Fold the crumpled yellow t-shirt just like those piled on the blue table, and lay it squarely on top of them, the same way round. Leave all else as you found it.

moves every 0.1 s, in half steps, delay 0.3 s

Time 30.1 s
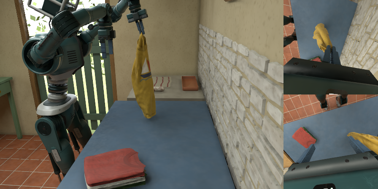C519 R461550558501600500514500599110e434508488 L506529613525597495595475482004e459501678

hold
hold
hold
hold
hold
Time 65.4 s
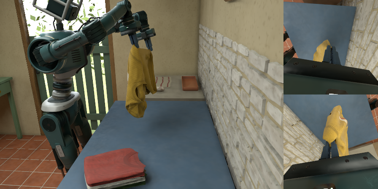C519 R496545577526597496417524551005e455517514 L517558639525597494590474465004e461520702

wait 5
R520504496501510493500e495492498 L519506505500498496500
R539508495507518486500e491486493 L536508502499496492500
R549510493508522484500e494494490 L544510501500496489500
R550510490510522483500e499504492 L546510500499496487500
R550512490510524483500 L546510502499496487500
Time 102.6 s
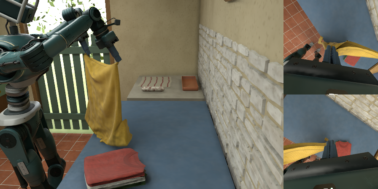C519 R478550520545588512558481421000e414533456 L431550578531595509561487421004e405502647

R498524527 L496524528501500502500
R493520531 L493520531499500503500
R492520534501500502500 L493520531500500504500e488510529
R494522533 L493520531
R495522530 L493520531501500502500
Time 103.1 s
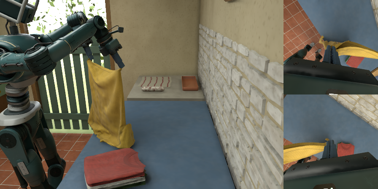C519 R480558524545588514559482421000e416536458 L433558582529595509561489422004e406507652

R493520531502500499500 L494520533499500503500
R493520531 L494520533500500504500
R494520533 L494520533
R493520531 L495520528501500502500
R495512519 L496512517
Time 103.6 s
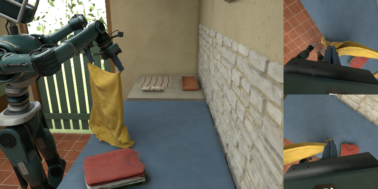C519 R479564533545588514559483421000e419538462 L432564591526596508561490422004e403510660

L499504507
L500500500
R501500497
hold
hold
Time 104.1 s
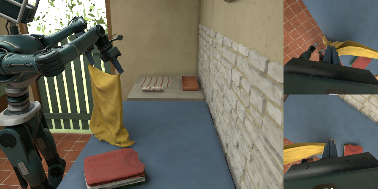C519 R478567539545588515559483421000e421539466 L431567597525596508562491422004e401514665

R500500500 L501498502
R501500502
hold
hold
hold
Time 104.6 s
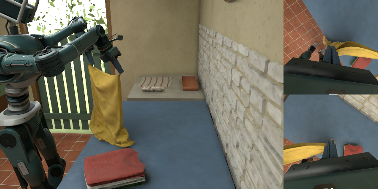C519 R478567539545588515559483421000e421539466 L431567597525596509562491422004e401514665

hold
R515514509502500499500 L515514511
R530530520503500497500 L531530522499500498500
R539538525502500495500 L539538527501500497500
R539536525501500493500 L537536526501500497500
R538534523501500493500 L535534522501500497500e498516512
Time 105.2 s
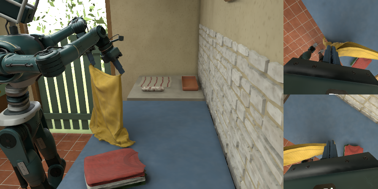C519 R480569540545588515559484421000e422540466 L433569598525596509562491422004e401514666

R538536523502500495500 L536534524500500496500e498514510
R539534525502500495500 L537534526502500495500
R536536524502500495500 L537536526
R534536525501500493500 L534536525501500497500
R532536524503500492500 L532536524500500496500
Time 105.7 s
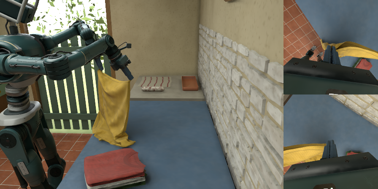C519 R490579547549585517558482420000e425545473 L443579605528596509561490422004e401520669

R530538524503500492500 L531536526502500495500
R530538524501500493500 L531538526502500495500
R531538526502500495500 L532538524
R531536526504500494500 L530538524501500497500
R530538524503500492500 L530536524500500496500
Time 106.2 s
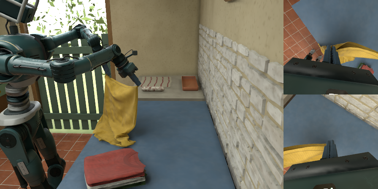C519 R499589553554582519557480420000e427550480 L452588612531594511561489422004e401526671

R532538524501500493500 L530536524500500496500
R532536524501500493500 L531538526502500495500
R528534525501500493500 L529534523
R517522515 L519522514
hold
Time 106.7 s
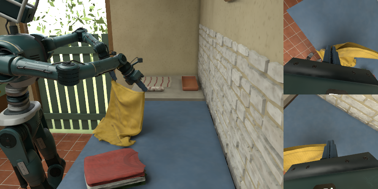C519 R507599560559578520556479420000e429556488 L460598618534593511561488421004e401532673

hold
hold
hold
hold
hold
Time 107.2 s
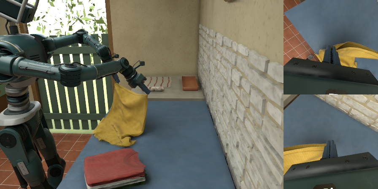C519 R510603563561577520555478420000e429558493 L464602621535593512560487421004e401534673

hold
R499500498 L497500499 B501501500
R497500497 L496500495 B502502500
R494500496 L493500494 B503503500
R493500494 L492500492e501492497 B504503500
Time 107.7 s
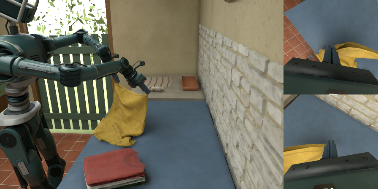C519 R510602562561577520555478420000e429558493 L463602621535593512560487421004e401534673

R492500490 L492500492 B505504500
R489500489 L491500489 B506505500
R488500488 L488498488 B506505500
R486502488e495496478 L486498488 B507506500
R485500485e494496476 L484498487 B508507500
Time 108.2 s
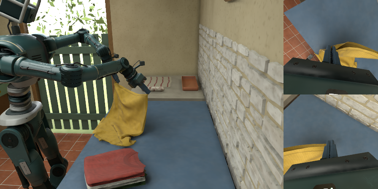C519 R511602563561577520555478420000e431558492 L463602621535593512560487421004e403533674

R482500484e493498473 L482500484 B509508500
R482502484e493498473 L482502484 B509508500
R481500482 L481500482 B510508500
R481498480 L480498478 B511509500
R478500479 L480500478 B511510500
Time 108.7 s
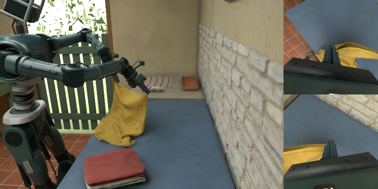C519 R510603563561577520555478420000e433558490 L463602621535593512560487421004e408533677

R478502479 L478502479 B511510500
R476500480 L476500480 B512510500
R475500478 L475500476 B513510500
R477500475 L475500478 B513511500
R477500475 L475500478 B513511500
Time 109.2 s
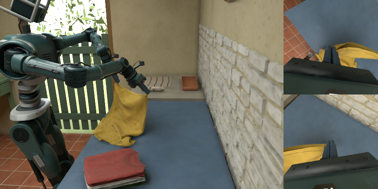C519 R510602563561577520555478420000e436558488 L463602621535593512560487421004e415533680

R475500476 L475500476 B513512499
R475500476 L474500474 B513511499
R475500476 L475500476 B513511500
R475500476 L475500476 B513511501
R475500476 L475500476 B513512500
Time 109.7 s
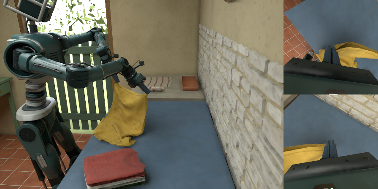C519 R510602562561577520555478420000e439558486 L463602621535593512560487421004e424533684

R475500478 L475500478 B513511500
R477500477 L477500477e513492479 B513511500
R477500477 L477500477 B513510500
R477500477 L477500477 B512510500
R478500479 L478500479 B511510500
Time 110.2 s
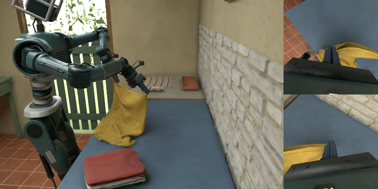C519 R510602562561577520555478420000e441558485 L463602621535593512560487421004e434532686

R479500481 L479500481 B511510500
R480500483 L479500481 B511509500
R481502482 L481500482 B510508500
R482502484 L482500484 B509508500
R484500483 L482500484 B508507500
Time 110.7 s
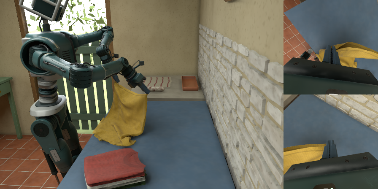C519 R510602562561577520555478420000e442557484 L463602621535593512560487421004e443532686

R486498486 L483500485 B508507500
R488500488 L486500486 B507506500
R489500489 L489498489 B506505499
R490500491 L490498491 B505504500
R490500491 L492500492 B504504500
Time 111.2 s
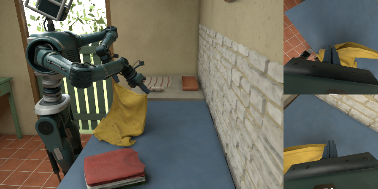C519 R510602562561577520555478420000e443557484 L463602620535593512560488421004e450532686

R493500494 L495500493 B504503500
R496500495 L496500495 B503502500
hold
hold
hold
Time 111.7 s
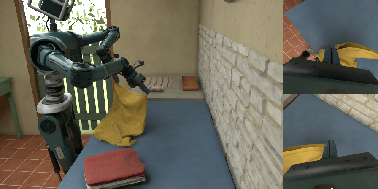C519 R510602562561577520555478420000e443557484 L463602621535593512560488421004e454532685

hold
hold
hold
hold
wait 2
R513514510 L514514512
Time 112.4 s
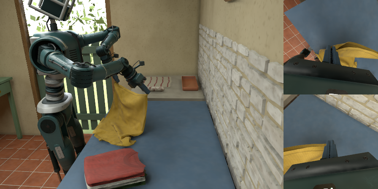C519 R510603562561577520555478420000e443557484 L463602620535593512560488421004e454532685

R526528521 L526530521
R533536527 L533538527499500503500
R532536525503500501500 L532536525
R532534525 L532534525501498502500
R532534524 L531534526
R532534525500498500500 L532534525
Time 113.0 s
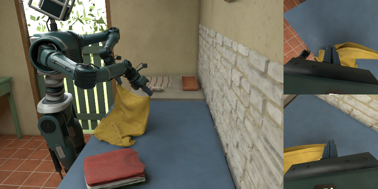C519 R515607566561577520555478420000e447560488 L468607624535593512560488421004e453535689

R534536525 L532536525
R532534525502498499500 L532536525499500503500
R532534525 L532534525
R532534525502500499500 L532534525
R532536525 L532536524
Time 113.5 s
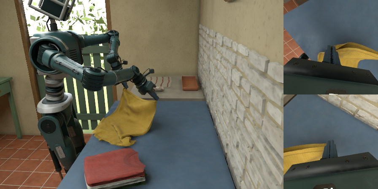C519 R524617573560577522556479420000e452565497 L476617631534593513561489422004e451540694

R529536523502500499500 L529536523499500503500
R528536521 L527538523500500504500
R527538519502500499500e512510534 L528538521
R527540519502500499500 L528538521499500503500
R528538521504500498500 L526538520500500504500
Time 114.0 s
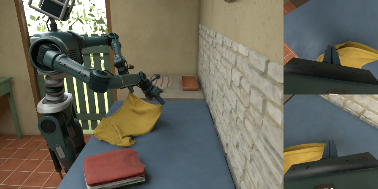C519 R531625579560577523556480420000e456570506 L484625637532594512561489422004e449545697

R526540521 L526538521500500504500
R528538521502498499500 L527540519499500503500e502514495
R527538519502498499500 L528540521497500503500
R527538519 L526540521
R526538520501500497500 L526538520500500504500
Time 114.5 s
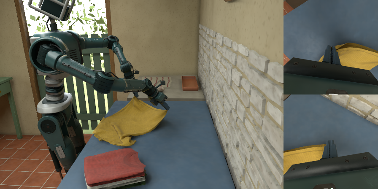C519 R540637585560576525556482419000e459574516 L492636643528595512562492422004e449550697

R528538521503500497500 L526538520500500504500
R526536520 L527534517
R516522513 L516522513
L506508504500500500500
L500500500
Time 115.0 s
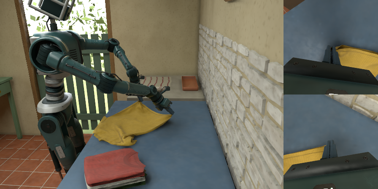C519 R546646589561575526557482420000e460579530 L499646648525596511562493422004e450555695

hold
hold
hold
B502501500
B504502500
